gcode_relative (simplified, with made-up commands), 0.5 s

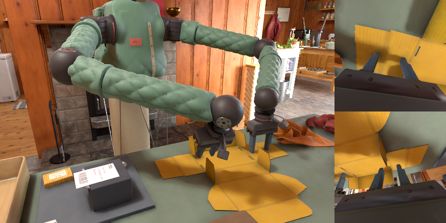R 843 -104 88, -49 12 -86, -23 -97 0, 35. L 828 187 15, 0 0 -100, -22 -97 0, 60. Base. Camera 1364 -546 470, -82 47 -33, 50 87 -1

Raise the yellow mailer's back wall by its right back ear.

T1 G91 G1 X33.7 Y0.7 Z-0.7 A2.1 B10.1 C0.1 S40.4
T2 G91 G1 X0.0 Y0.4 Z-0.1
